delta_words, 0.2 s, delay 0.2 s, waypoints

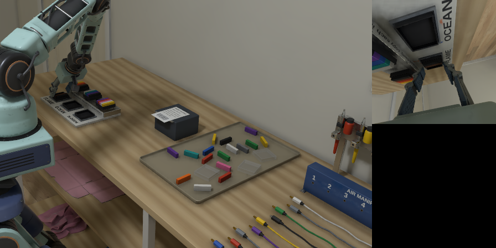R -456 722 1672, -42 74 52, -77 1 -64, 57. Base. Camera 1533, 3 45 89, 100 -6 0

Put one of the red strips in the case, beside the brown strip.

R up 10 near 1 tipaway 0 B500500500
